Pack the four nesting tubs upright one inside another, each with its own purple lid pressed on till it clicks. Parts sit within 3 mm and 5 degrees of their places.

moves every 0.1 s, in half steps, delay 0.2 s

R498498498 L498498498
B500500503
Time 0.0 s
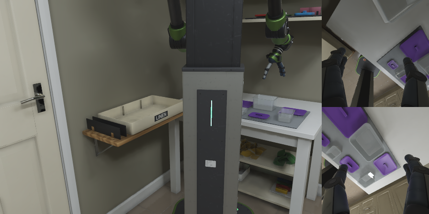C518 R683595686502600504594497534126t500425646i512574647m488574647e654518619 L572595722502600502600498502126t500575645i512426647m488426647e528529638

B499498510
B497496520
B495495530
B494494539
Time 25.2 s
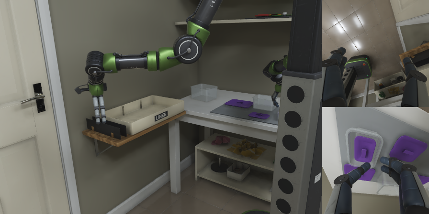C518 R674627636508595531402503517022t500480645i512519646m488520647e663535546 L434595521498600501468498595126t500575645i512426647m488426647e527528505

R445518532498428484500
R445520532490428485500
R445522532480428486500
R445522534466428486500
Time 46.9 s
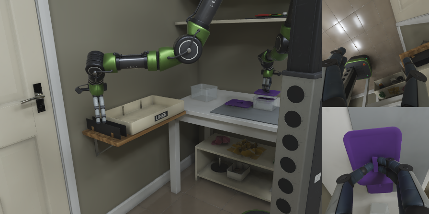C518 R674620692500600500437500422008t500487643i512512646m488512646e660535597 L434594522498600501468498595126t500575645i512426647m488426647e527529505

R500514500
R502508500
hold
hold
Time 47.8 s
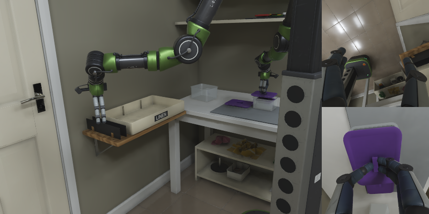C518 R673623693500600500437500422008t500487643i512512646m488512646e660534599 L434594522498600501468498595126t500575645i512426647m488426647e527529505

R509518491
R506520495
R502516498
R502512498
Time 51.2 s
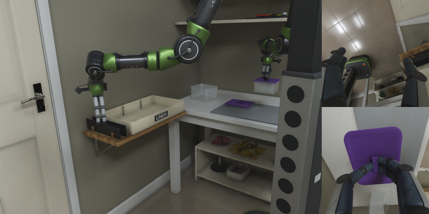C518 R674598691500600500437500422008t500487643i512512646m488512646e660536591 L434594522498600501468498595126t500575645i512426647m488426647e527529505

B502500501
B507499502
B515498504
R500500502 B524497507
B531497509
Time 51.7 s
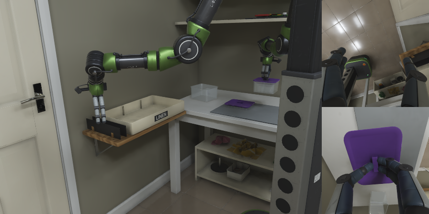C518 R673598692500600500437500422008t500487643i512512646m488512646e658536594 L434594522497600501467498594126t500575645i512426647m488426647e526528507

B538496511
B544495513
B549495515
B553495516
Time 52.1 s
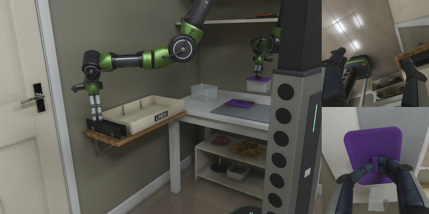C518 R661598707500600500440500420008t500487643i512512646m488512646e648536609 L426594529497600501465498593126t500575645i512426647m488426647e518528518

B556495516
B557494517
B557494517
B557494517
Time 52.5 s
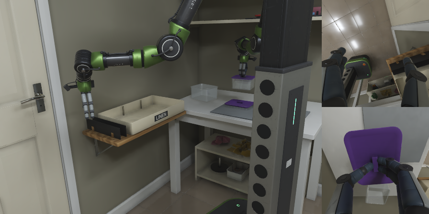C518 R640599728500600500444500417008t500487643i512512646m488512646e632536630 L414594540497600501460498592126t500575645i512426647m488426647e506528533

Rt500510497i500490496m500491496 B555495516
B552495516
B547495514
B542495513
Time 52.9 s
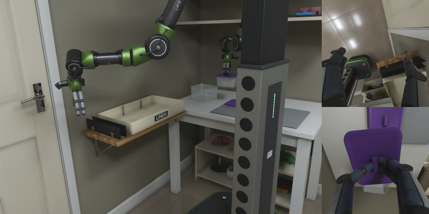C518 R617599750500600500448500415008t500487644i512512646m488512646e614536651 L401594551497600501456498590126t500575645i512426647m488426647e494529547

B536496511
B529497509
B521498506
B513498504
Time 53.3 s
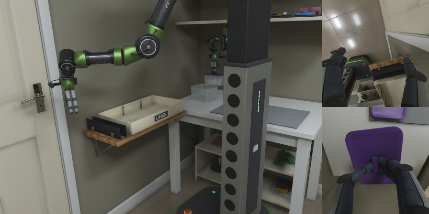C518 R600599765500600500451500413008t500487644i512512646m488512645e602536664 L391595557498600501452498588126t500575645i512426647m488426647e485529557

B506499502
hold
hold
hold
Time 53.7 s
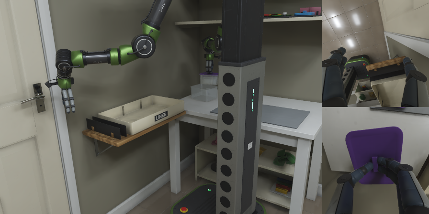C518 R595599768500600500452500412008t500487644i512512646m488512645e599536667 L389594559498600501451498587126t500575645i512426647m488426647e484529559

hold
Rt500512495
hold
hold
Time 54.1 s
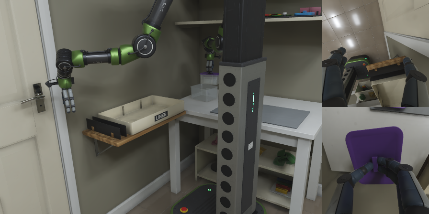C518 R595599768500600500452500412008t500487644i512512646m488512645e599536668 L389594559497600501451498587126t500575645i512426647m488426647e483528559

hold
hold
R498498500500504500500
R492498503500508500500
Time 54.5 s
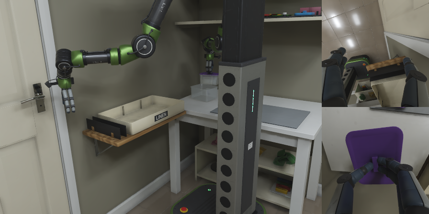C518 R595599768500600500452500412008t500487644i512512646m488512645e599536667 L389594559497600501451498587126t500575645i512426647m488426647e483529559

R479500506500518500500
R465500510500530500500
R455502513500540500500
R453502513500542500500
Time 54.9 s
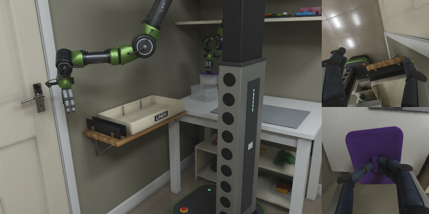C518 R593599769500600500447500415008t500487644i512512646m488512645e598536670 L389594559497600501451498587126t500575645i512426647m488426647e483529559

R461504510500536500500
R471504507500528500500
R482504504
R492504501
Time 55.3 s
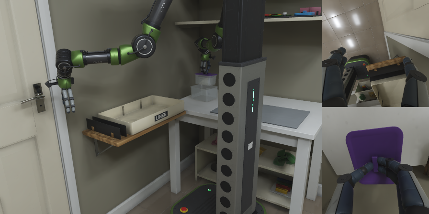C518 R586600771500600500429500429008t500487644i512512646m488512645e594534676 L389594559497600501451498587126t500575645i512426647m488426647e483529559

R498502500
hold
hold
hold
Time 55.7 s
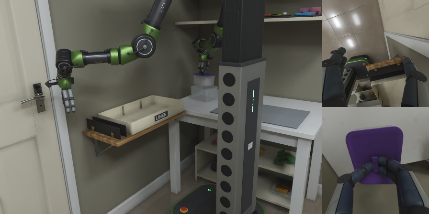C518 R584601771500600500426500433008t500487644i512512646m488512645e593533677 L389594559497600501451498587126t500575645i512426647m488426647e483529559

hold
R502502500502502500500
R502514498504502498500
R500530498506502495500
R500550496505500493500
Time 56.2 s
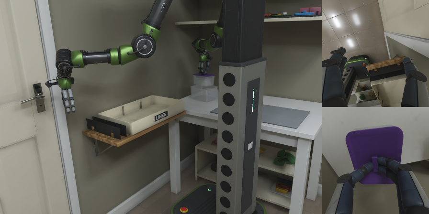C518 R584602772501600501425501433008t500487644i512512646m488512645e593533677 L389594559497600501451498587126t500575645i512426647m488426647e483529559

R500566498505500493500
R500578498
R500584500
R502582500502500498500
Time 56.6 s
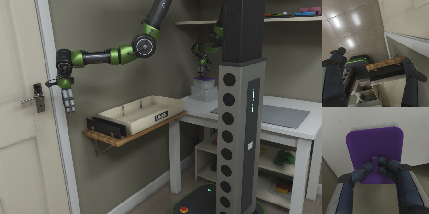C518 R583612771504600503425505434008t500487644i512512646m488512645e592533679 L389594559497600501451498587126t500575645i512426647m488426647e483529559

R502574500
R502554498
R502534496
hold
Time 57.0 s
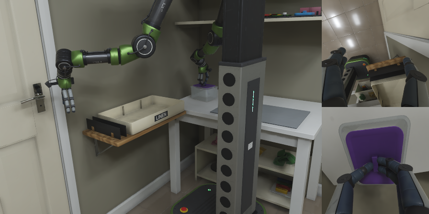C518 R583625772505600504425506434008t500487644i512512646m488512645e590530685 L389594559497600501451498587126t500575645i512426647m488426647e483529559

hold
hold
R502498500
hold
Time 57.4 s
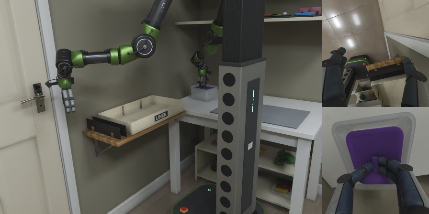C518 R583627771505600504425506434008t500487644i512512646m488512645e590529686 L389594559497600501451498587126t500575645i512426647m488426647e483529559

hold
hold
hold
R502500498
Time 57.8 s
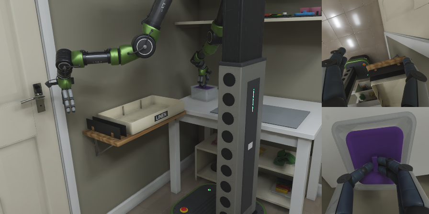C518 R583627772505600504425506434008t500487644i512512646m488512645e590529686 L389594559497600501451498587126t500575645i512426647m488426647e483529559

R504504498502498500500
R504506498
R504508498
hold
hold
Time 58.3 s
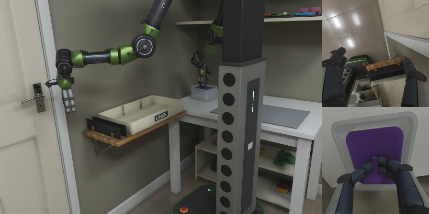C518 R584628771505600505426507433008t500487644i512512646m488512645e590529686 L389594559497600501451498587126t500575645i512426647m488426647e483529559

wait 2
Rt500506498i500495498m500496499
Rt500501500i500499500m500499500
R502500500t500498500i500502500m500502500
R502498500t500497500i500503500m500503500
R502496500t500497500i500503500m500503500
R502494500t500498500i500503500m500503500
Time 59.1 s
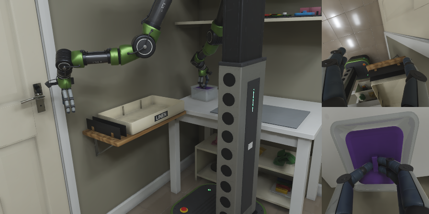C518 R584628771505600505426507433012t500485644i512513645m488514645e590529686 L389595559497600501451498587126t500575645i512426647m488426647e483529559

Rt500498500i500503500
Rt500498501i500503501m500503501
Rt500498501
Rt500498501i500502501m500502501
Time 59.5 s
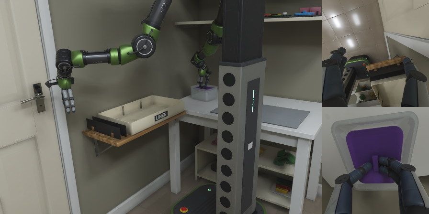C518 R584627771505600505426507433019t500481645i512518646m488518646e590529686 L389594559497600501451498587126t500575645i512426647m488426647e483529559

hold
Rt500499500m500501500
R502498498
R502494498
R502484498
R502468498
R508454495502500502500
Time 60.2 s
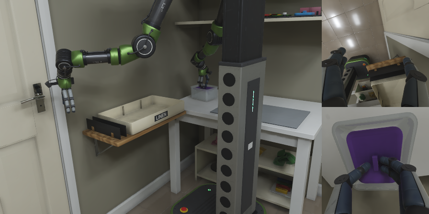C518 R584627771505600505426507433021t500480645i512519647m488519646e590530685 L389594559497600501451498587126t500575645i512426647m488426647e483529559

R515446486506500501500
R531450470515498504500
R549462450525496507500
R569476432533494506500
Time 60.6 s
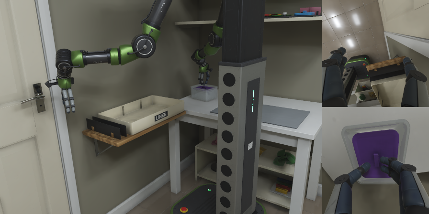C518 R585619770504600508426509433021t500480645i512519647m488519646e593534676 L389594559497600501451498587126t500575645i512426647m488426647e483529559

R582486421537494506500
R585494414536492502500
R585498412530492499500
R585502412521494494500
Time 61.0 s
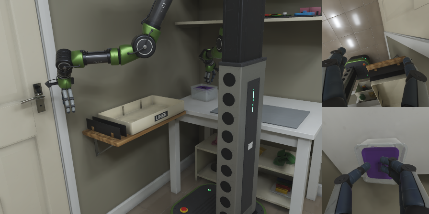C518 R599616757500596529428520433022t500480645i512519647m488519646e601539651 L389594559497600501451498587126t500575645i512426647m488426647e483529559

R585502414513494491500
R585508416505496487500
R587514416499496488500
R588524418491496489500
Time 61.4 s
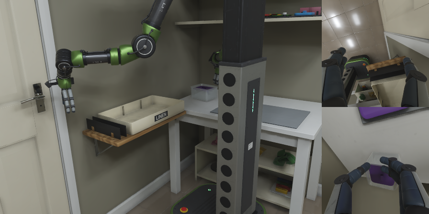C518 R611616745503593536431528433022t500480645i512519647m488519646e603538633 L389594559497600501451498587126t500575645i512426647m488426647e483528559

R588534418481494492500
R586544420469494495500
R586552422460494500500
R583554429458494507500
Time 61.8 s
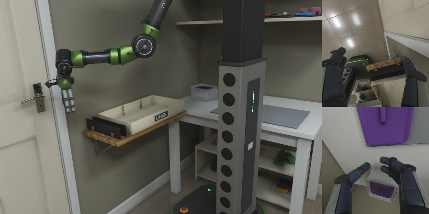C518 R625621731507596527435525428022t500480645i512519647m488519646e599536625 L389594559497600501451498587126t500575645i512426647m488426647e483528559

R574554438461494510500
R557554452469496509500
R539550470479496506500
R522546482
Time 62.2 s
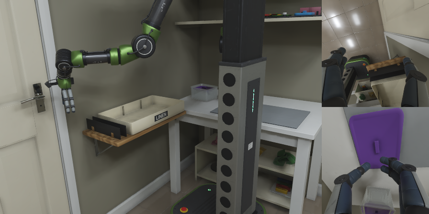C518 R638631719501600504437504423022t500480645i512519647m488519646e596537631 L389594559497600501451498587126t500575645i512426647m488426647e483528559

R511538491494498503500 L502498500
R506528495
R504516500
R502508500
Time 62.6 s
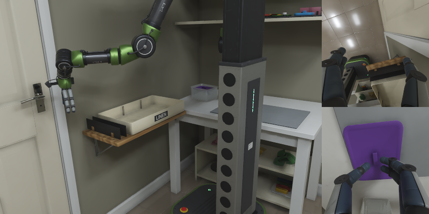C518 R640637717500600500437500422022t500480645i512519647m488519646e597538636 L389594559497600501451498587126t500575645i512426647m488426647e483528559

hold
hold
hold
hold
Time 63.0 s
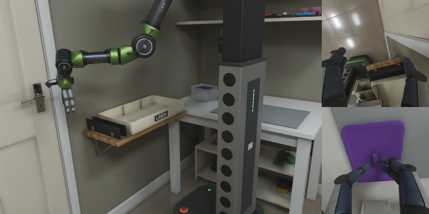C518 R640638717500600500437500422022t500480645i512519647m488519646e597538637 L389594559497600501451498587126t500575645i512426647m488426647e483528559

R502504500500502500500
R500512502
R500522502
R502530502
R502534500
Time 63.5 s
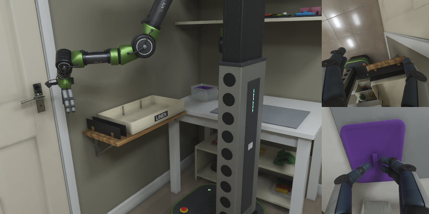C518 R640640717500600500437500423022t500480645i512519647m488519646e598538637 L389594559497600501451498587126t500575645i512426647m488426647e483528559

R502530500
R502520500
R502510500
hold
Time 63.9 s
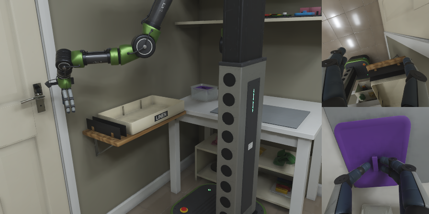C518 R640645717500600500437500423021t500480645i512519647m488519646e599539640 L389594559497600501451498587126t500575645i512426647m488426647e483528559

Rt500499500
hold
Ri500501500
R502504500500500500500
Rt500499501
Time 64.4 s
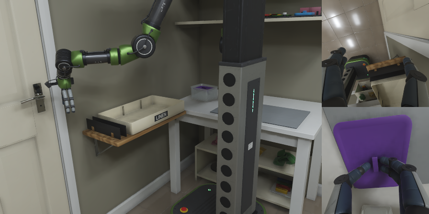C518 R640645717500600500437500423021t500480645i512519646m488519646e599539640 L389595559497600501451498587126t500575645i512426647m488426647e483528559

Rm500501501
Rt500498501i500501501
Rt500504500i500496500m500496500
Rm500495500
Rt500505500i500495500
Rt500505500i500495500m500495500
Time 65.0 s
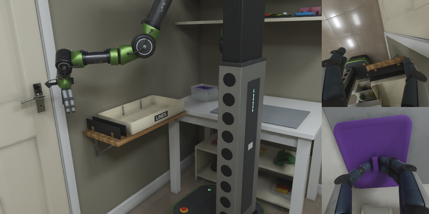C518 R640644717500600500437500423020t500481645i512518647m488518647e599539640 L389595559497600501451498587126t500575645i512426647m488426647e483528559

Rt500505500i500496500m500495500
Rt500505500i500499500m500499500
Rt500505500i500501500m500501500
Rt500504498i500497499m500496499
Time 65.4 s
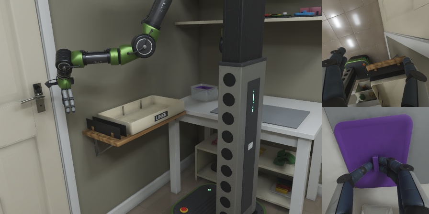C518 R640644718500600500437501423011t500486646i512514647m488514647e599539640 L389595559497600501451498587126t500575645i512426647m488426647e483528559

Rt500510495i500490496m500490496
Rt500516492i500484494m500484494
R502502498t500518491i500485494m500484494
R502496498m500485494
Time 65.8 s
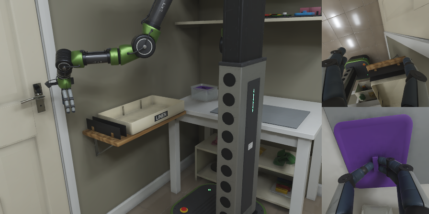C518 R640645718500600500437500423008t500488645i512513646m488513646e599539640 L389595559497600501451498587126t500575645i512426647m488426647e483528559

R502482498
R500460502t500517492
R495440509
R484422518500502500500
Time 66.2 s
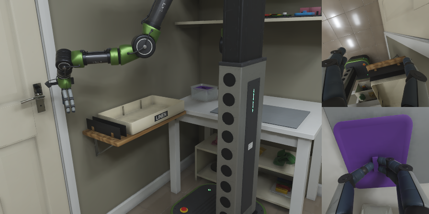C518 R640642718500600500437500423007t500488645i512513646m488513646e598538639 L389594559497600501451498587126t500575645i512426647m488426647e483528559

R470414535
R454410555500504500500
R439412571500506500500
R432416582500506500500
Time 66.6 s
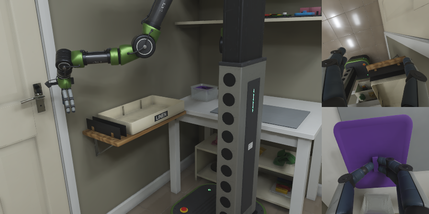C518 R635629722500600500436501423007t500488645i512513646m488513646e598538635 L389594559497600501451498587126t500575645i512426647m488426647e483528559

R427430584500508502500
R425448587498508502500
R425468587500508502500
R425484587500506502500
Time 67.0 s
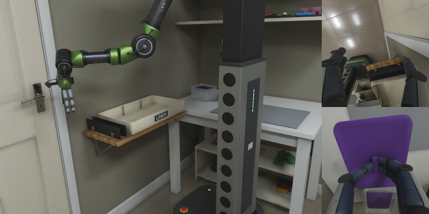C518 R623617736501600500433501426007t500488645i512513646m488513646e601539640 L389594559497600501451498587126t500575645i512426647m488426647e483528559

R425494587500506502500
R425498587500506502500
R425500587500508502500
R425502587
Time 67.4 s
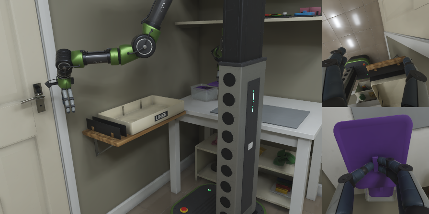C518 R610615751500600500430500429007t500488645i512513646m488513646e602538654 L389594559497600501451498587126t500575645i512426647m488426647e483528559

R425504587500506500500
R425506585500506500500
R432508578500508502500
R441508565500506502500
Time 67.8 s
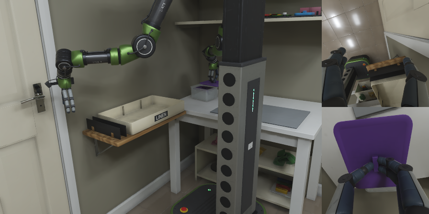C518 R598616765500600500427500431007t500488645i512513646m488513646e598535671 L389594559497600501451498587126t500575645i512426647m488426647e483528559

R457510549
R473510531
R488510515
R496508504
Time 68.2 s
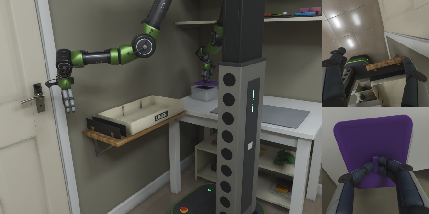C518 R589618775500600500425500433007t500488645i512513646m488513646e594530684 L389594559497600501451498587126t500575645i512426647m488426647e483529559

R500504502
R502502500500502500500
R502500500
hold
